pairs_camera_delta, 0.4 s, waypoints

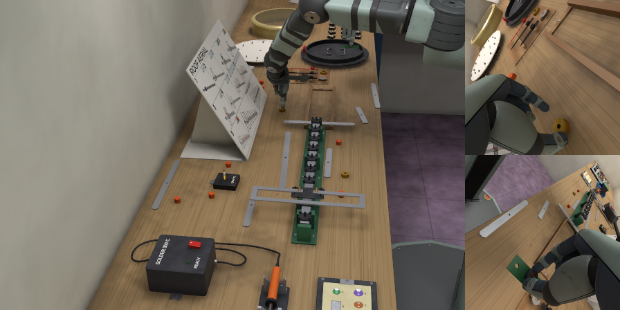R 404 -383 2010, 5 86 52, -11 52 -85, 3, tips 13 28 104, 13 50 105, 6 38 53, -9 36 47. L 161 -167 1852, 4 86 51, -17 51 -84, 19, tips 13 -17 104, 13 -61 105, 5 -36 62, -9 -34 56. Base. Camera 1638, -5 -86 -51

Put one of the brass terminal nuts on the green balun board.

R: position x=+0 y=+0 z=+0 grip=-3 thumb thumb_x=+1 thumb_y=+9 thumb_z=-3 index index_x=+1 index_y=-11 index_z=-4 middle middle_x=+0 middle_y=+0 middle_z=+0 ring ring_x=+0 ring_y=+0 ring_z=+0 | L: position x=-4 y=+15 z=+9 rotation rx=+0.0 ry=-0.1 rz=+0.0 grip=-1 thumb thumb_x=+0 thumb_y=+0 thumb_z=+0 index index_x=+0 index_y=+0 index_z=+0 middle middle_x=+0 middle_y=+0 middle_z=+0 ring ring_x=+0 ring_y=+0 ring_z=-1 | base forward=+0 left=+0 turn_left=+0.0
